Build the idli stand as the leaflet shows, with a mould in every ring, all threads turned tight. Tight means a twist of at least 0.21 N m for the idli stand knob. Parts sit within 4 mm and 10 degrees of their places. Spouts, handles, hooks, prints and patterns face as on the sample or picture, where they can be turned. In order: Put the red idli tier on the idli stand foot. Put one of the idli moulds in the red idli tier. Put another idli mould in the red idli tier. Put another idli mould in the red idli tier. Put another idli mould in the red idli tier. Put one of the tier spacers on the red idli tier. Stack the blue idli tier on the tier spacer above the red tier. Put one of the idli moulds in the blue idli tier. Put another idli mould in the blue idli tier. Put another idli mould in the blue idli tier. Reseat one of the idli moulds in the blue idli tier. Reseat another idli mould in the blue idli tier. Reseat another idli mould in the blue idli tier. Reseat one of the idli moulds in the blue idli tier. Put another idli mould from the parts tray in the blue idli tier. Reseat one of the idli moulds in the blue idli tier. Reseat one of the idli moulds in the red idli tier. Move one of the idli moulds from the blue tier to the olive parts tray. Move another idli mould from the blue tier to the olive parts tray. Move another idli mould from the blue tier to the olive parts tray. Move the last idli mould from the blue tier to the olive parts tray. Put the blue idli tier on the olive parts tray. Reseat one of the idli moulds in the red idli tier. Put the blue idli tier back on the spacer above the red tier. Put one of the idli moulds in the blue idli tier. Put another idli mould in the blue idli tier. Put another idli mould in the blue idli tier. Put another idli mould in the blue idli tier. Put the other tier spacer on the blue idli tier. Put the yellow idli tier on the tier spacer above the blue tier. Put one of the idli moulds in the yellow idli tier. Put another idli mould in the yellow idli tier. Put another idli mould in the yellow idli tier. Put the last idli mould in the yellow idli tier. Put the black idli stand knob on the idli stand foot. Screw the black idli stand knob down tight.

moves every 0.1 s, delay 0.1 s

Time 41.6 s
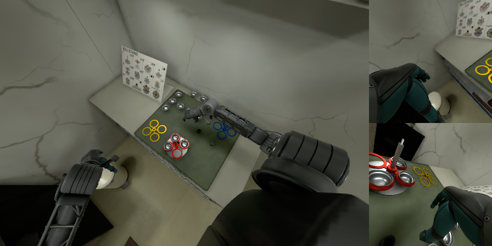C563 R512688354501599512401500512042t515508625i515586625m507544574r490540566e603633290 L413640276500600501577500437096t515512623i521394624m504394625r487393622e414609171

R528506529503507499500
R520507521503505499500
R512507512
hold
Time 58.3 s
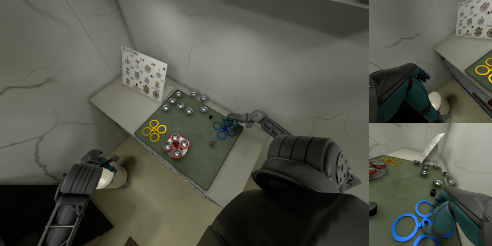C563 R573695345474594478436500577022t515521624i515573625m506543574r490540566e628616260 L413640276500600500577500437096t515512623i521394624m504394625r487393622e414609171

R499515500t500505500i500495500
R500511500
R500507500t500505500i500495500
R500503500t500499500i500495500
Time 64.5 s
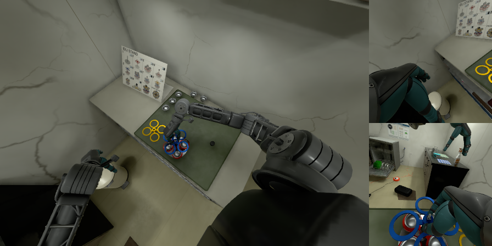C563 R486675310518594470414500449013t515524624i516559626m506545562r490543556e581629314 L413640276500600500577500437096t515512623i521394624m504394625r487393622e414609171

R500515500t502514497i502487496
R500508500t501505499i501496499
Rt500499500i500501500
Rt500497500i500503500
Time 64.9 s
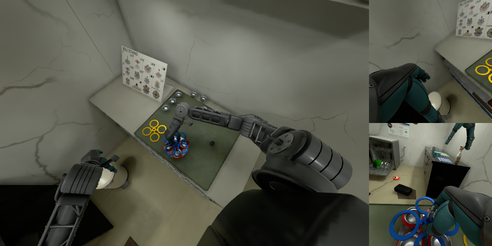C563 R486682310518594470414500449014t516523624i516560626m506545562r490543556e581630313 L413640276500600500577500437096t515512623i521394624m504394625r487393622e414609171

Rt500495500i499504499
Rt499493500i499513499m500499505r500498504
Ri499510499m500499504r500497506
Ri500506500m500499508r500498508
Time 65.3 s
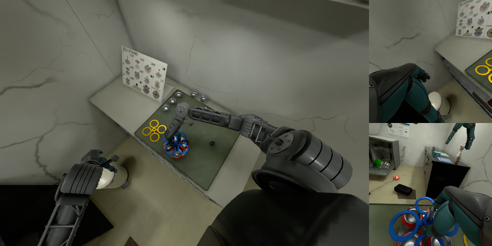C563 R486682310518594470414500449021t515519624i515565625m506545563r490542556e581630313 L413640276500600500577500437096t515512623i521394624m504394625r487393622e414609171

Rt500499500m500499507
Rm500500506r500500504
R500497502t500505500i500501500m500500502r500500503
R499491504m500500502
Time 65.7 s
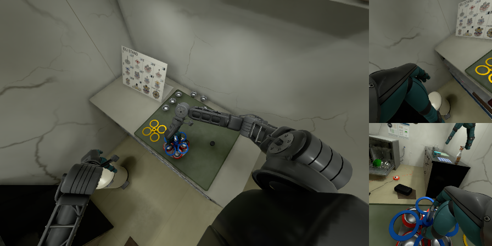C563 R486682310518594470414500449027t515515624i515572625m507543572r490540564e581630313 L413640276500600500577500437096t515512623i521394624m504394625r487393622e414609171

R499488510500501500500
R502490518501503500500t500502500
R507495528503507500500t500488500i500513500
R513500538505510501500
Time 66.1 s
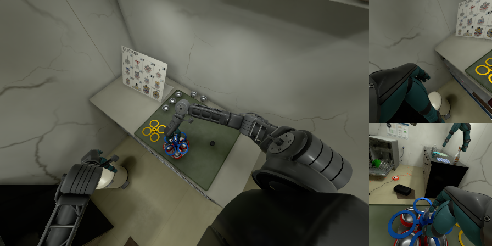C563 R486678314517594470413500450023t515520624i515573625m507543574r490540566e581629314 L413640276500600500577500437096t515512623i521394624m504394625r487393622e414609171

R517505546507514501500i500511500
R518508550508516501500
R519509550508518501500
R518509548508518501500t500499500
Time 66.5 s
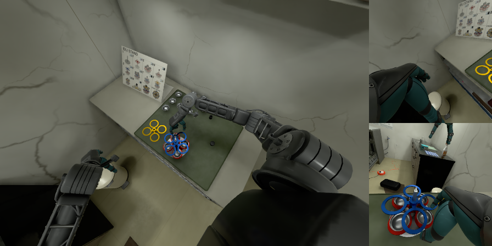C563 R491679331511596476406503466041t515508624i515586626m507543574r490540566e587625316 L413640276500600501577500437096t515512623i521394624m504394625r487393622e414609171

R518509547509518501500
R517509546509518501500
R518509547509518501500
R519510548509518501500
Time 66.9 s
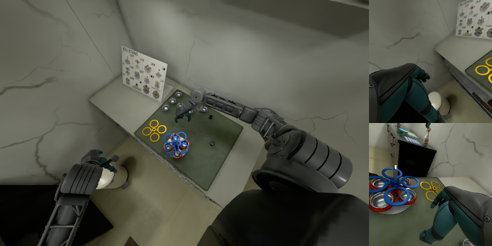C563 R498683351505599485400504491043t515507624i515586626m507543574r490540566e594623315 L413640276500600501577500437096t515512623i521394624m504394625r487393622e414609171

R518511549509517501500
R517512546508515501500
R514512539506512501500
R511512529505508501500
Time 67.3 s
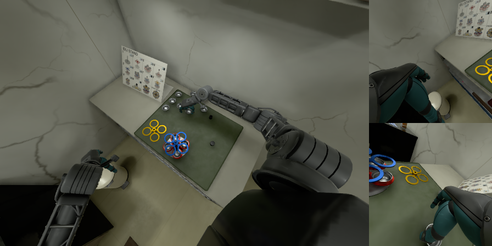C563 R505687371501600495401502515043t515507624i515586626m507543574r490540566e595622315 L413640276500600501577500437096t515512623i521394624m504394625r487393622e414609171

R506509518503505500500
R502505507
hold
hold
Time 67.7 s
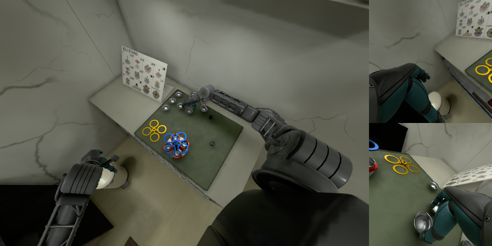C563 R508691379500600500403500523043t515507624i515586626m507543574r490540566e594623315 L413640276500600500577500437096t515512623i521394624m504394625r487393622e414609171

hold
R500500500
R500501500
R501507501500500501500
R501513500501500502500
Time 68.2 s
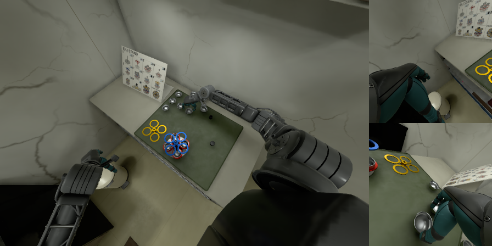C563 R508691379500600500403500523043t515507624i515586626m507543574r490540566e594623315 L413640276500600500577500437096t515512623i521394624m504394625r487393622e414609171

R501516500
R500514500500500501500t500505500i500496500
R500510500
R500506500i500496500
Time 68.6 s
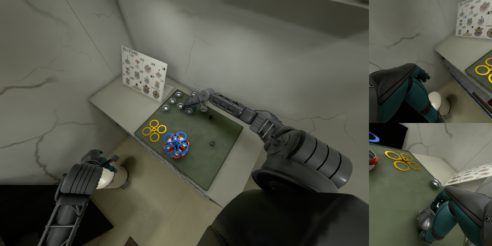C563 R508697379498600500403498523039t515509624i515584626m507543574r490540566e592625314 L413640276500600500577500437096t515512623i521394624m504394625r487393622e414609171

Rt500504500i500495500
hold
Rt500503500i500495500
Rt500502500i500497500
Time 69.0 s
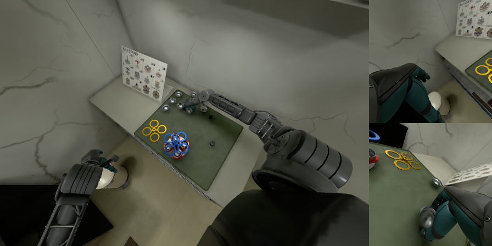C563 R508698379498600500403498523034t515513624i515580626m507543574r490540566e591626313 L413640276500600500577500437096t515512623i521394624m504394625r487393622e414609171

R500494500t501508499i501492499m500500498r500500498
R500487500t501515498i501486498m500500497r500500497
R500481499t501515498i502485498m500500497
R499479496t501517497i502483497m500500497r500500497
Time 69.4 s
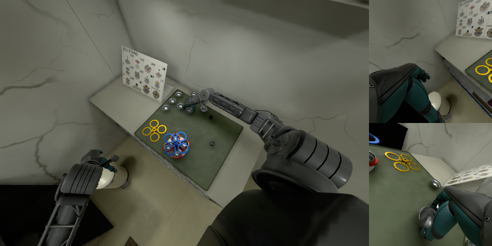C563 R508695379498600500403498523032t515514624i515578625m507543572r490540564e592625314 L413640276500600500577500437096t515512623i521394624m504394625r487393622e414609171

R498479490t501517498m500500497r500500497
R497479486m500500497r500500497
R496482482m500500497r500500497e512497494
R495483479
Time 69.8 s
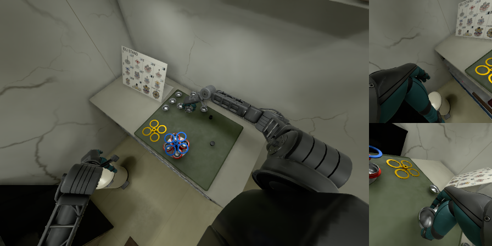C563 R507686375499600500403498523031t515514624i516578625m507543568r490540561e597622314 L413640276500600500577500437096t515512623i521394624m504394625r487393622e414609171

R493486473m500500497r500501497
R493487470
R492489465
R490490460m500501498r500501499
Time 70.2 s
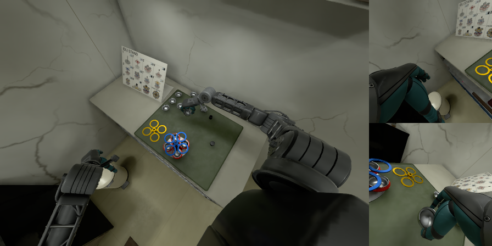C563 R505681364499600500403499523032t515514624i516578625m507543565r490541557e602621311 L413641276500600500577500437096t515512623i521394624m504394625r487393622e414610171

R488490454
R487490449
R487491447m500501499r500501499
R488492447
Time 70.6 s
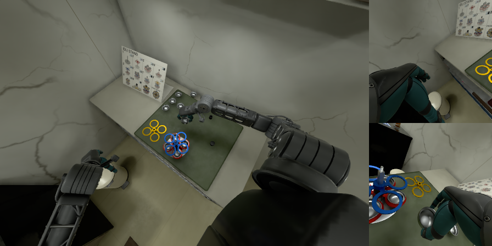C563 R500677345498600501403498523032t515514624i516578625m507544563r490542557e606622306 L413641276500600500577500437096t515512623i521394624m504394625r487393622e414610171

R488493451
R490495456e499513481
R492499466
R494502476
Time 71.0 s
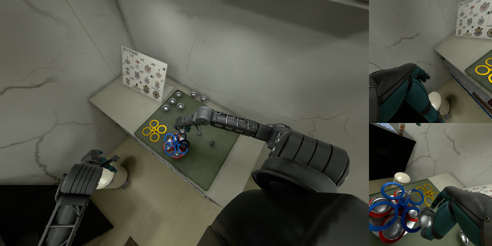C563 R496674326498600500403498524032t515514624i516578625m507545563r490543556e607627298 L413640276500600500577500437096t515512623i521394624m504394625r487393622e414609171

R497502488
hold
hold
hold
R500509500
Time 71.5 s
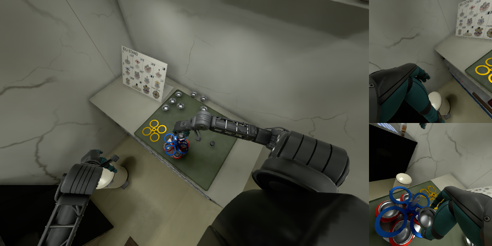C563 R495675322498600500403498523032t515514624i516578625m507545563r490543556e607629295 L413640276500600500577500437096t515512623i521394624m504394625r487393622e414609171

R501517500
R501519499
R501515500t501513498i500488498
R500509500t500504500i500496500
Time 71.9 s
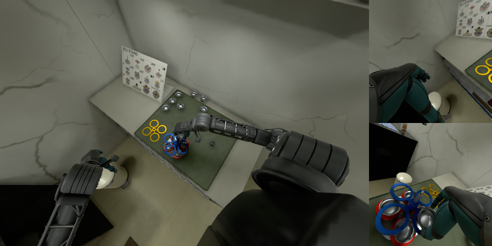C563 R495680322498600500403498523032t515514624i516578625m507545563r490543556e606629294 L413640276500600500577500437096t515512623i521394624m504394625r487393622e414609171

R500504501t500499500i500501500
R500501500t500497500i501503500
Rt500495500i500505500
Rt500495500i500505500m500499505r500498504
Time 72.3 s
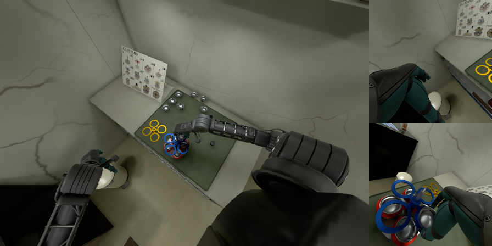C563 R495682322498600500403498523035t515512624i515580625m507545563r490543556e606630293 L413640276500600500577500437096t515512623i521394624m504394625r487393622e414609171

Rt500497500m500499506r500497506
Rm500500506r500498508
Rt500501500m500500506
Rm500499505r500500504
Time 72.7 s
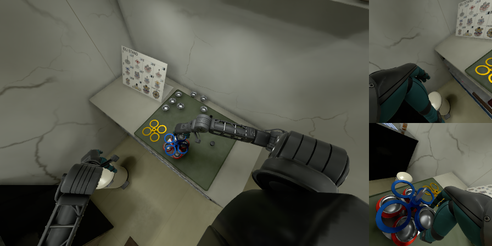C563 R495682322498600500403498523041t515508624i515585625m507544569r490540562e606630293 L413640276500600500577500437096t515512623i521394624m504394625r487393622e414609171

R500497501t500499500i500501500
R500491501m500500502
R500487506
R499489513
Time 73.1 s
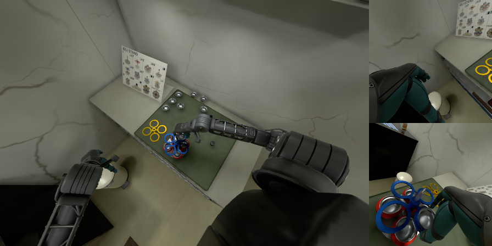C563 R495681322498600500403498523042t515508624i515586625m507543574r490540566e606629294 L413640276500600500577500437096t515512623i521394624m504394625r487393622e414609171

R498494523
R498499534
R498503544
R498506551
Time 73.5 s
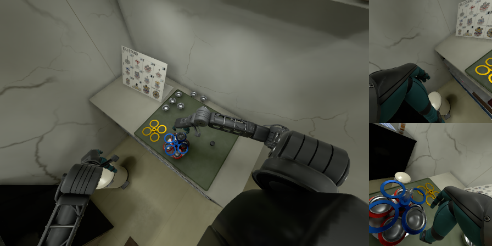C563 R495678330498600500403498523042t515507624i515586625m507544574r490540566e605628299 L413640276500600500577500437096t515512623i521394624m504394625r487393622e414609171

R497508554
R498509555500500499500
R498509555
R497509554e473501517
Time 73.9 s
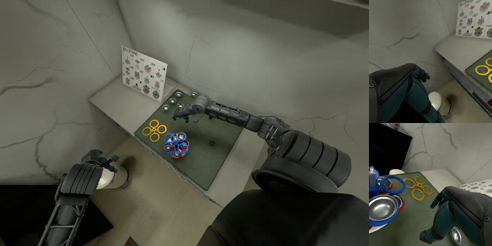C563 R494681351499600500403499523042t515507624i515586625m507544574r490540566e598626308 L413640276500600500577500437096t515512623i521394624m504394625r487393622e414609171

R497510554
R497511553
R498511552
R498511548
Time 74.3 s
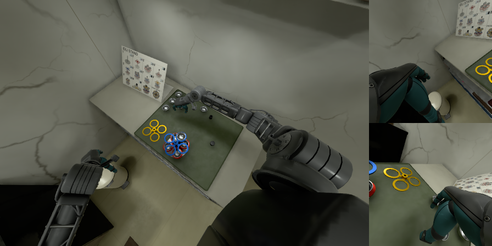C563 R492685373499600500403500523042t515507624i515586625m507544574r490540566e587626316 L413640276500600500577500437096t515512623i521394624m504394625r487393622e414609171

R498511539500500499500
R499512528
R500509517
R500506507
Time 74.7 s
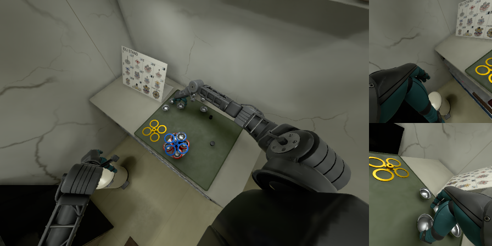C563 R492689390500600499403500523042t515507624i515586625m507544574r490540566e574624321 L413640276500600500577500437096t515512623i521394624m504394625r487393622e414609171

hold
hold
hold
R501507500501501501500
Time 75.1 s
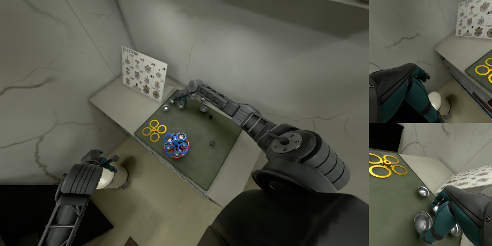C563 R491691391500600500403500523042t515507624i515586625m507544574r490540566e571624322 L413640276500600500577500437096t515512623i521394624m504394625r487393622e414609171

R501513500501500502500
R501517499
R500514500t500504500i500495500
R500510501
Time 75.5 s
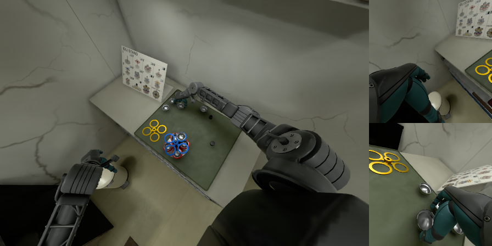C563 R492696391498600500403498523042t515507624i515586625m507544574r490540566e570625321 L413640276500600500577500437096t515512623i521394624m504394625r487393622e414609171

R500506500t500504500i500495500
R500503500t500504500i500495500
Ri500495500
Rt500503500i500499500
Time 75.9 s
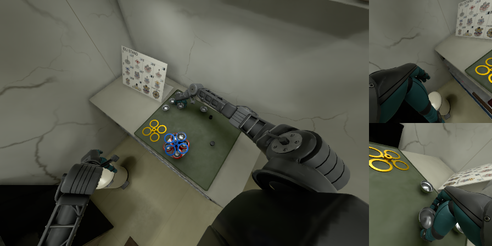C563 R492698392498600500403498523035t515512624i515579625m507544574r490540566e569626320 L413640276500600500577500437096t515512623i521394624m504394625r487393622e414609171

R500499500t500504500i500495500
R500493499t501511499i501489499m500500497r500501498
R499487497t501516498i501484497r500500497
R497481490m500500497
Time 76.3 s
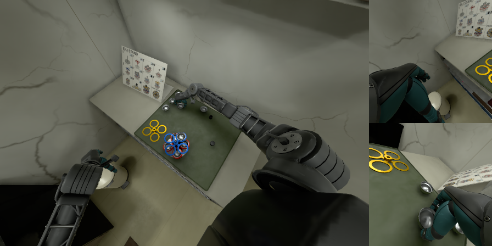C563 R492696391498600500403498523033t515513624i515578626m507544573r490540565e569625321 L413640276500600500577500437096t515512623i521394624m504394625r487393622e414609171

R494479480500499500500t501518498i502483497m500500497r500500497
R490477466500497500500m500500497r500500497
R488477456500496500500m500500497
R486477450499495500500m500500497r500500497
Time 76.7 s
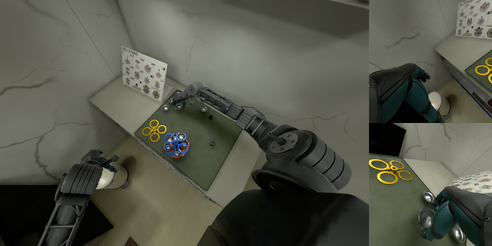C563 R489688381499600501402498521032t515513625i515577625m507544569r490540561e577626319 L413640276500600500577500437096t515512623i521394624m504394625r487393622e414609171

R485477448499494500500
R484478448499494500500m500500497r500501497
R484478447500494500500
R485479447500493500500m500500497
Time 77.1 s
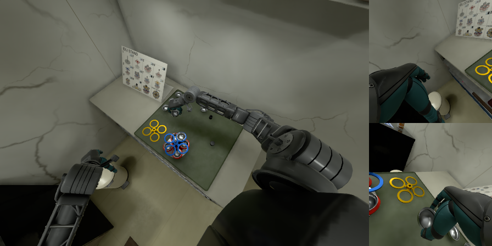C563 R483679361499600500401499513032t515513625i516577625m507544565r490541558e585626316 L413640276500600500577500437096t515512623i521394624m504394625r487393622e414609171

R485478448500493501500m500501498r500501499
R485479448499493500500
R485479447499493500500
R487478447499493500500r500501499
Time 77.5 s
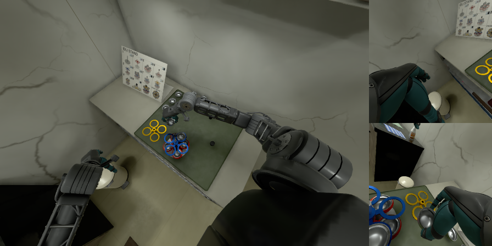C563 R477670339498600500400498504033t515513625i516577625m507545563r490542556e587627313 L413640276500600500577500437096t515512623i521394624m504394625r487393622e414609171

R491478447500493500500
R496480448500493500500
R500482451499494500500
R505485458499495500500
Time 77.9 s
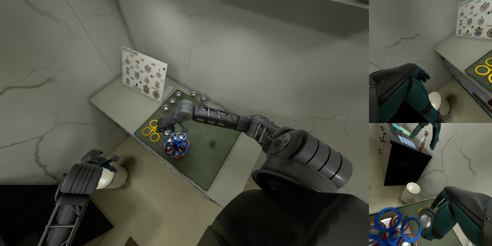C563 R474662318498600500400498494033t515513625i516577625m507545563r490543556e587629311 L413640276500600500577500437096t515512623i521394624m504394625r487393622e414609171

R508490466500496500500e506504492
R509500472500497500500
R507509477499497500500
R505520482499497500500
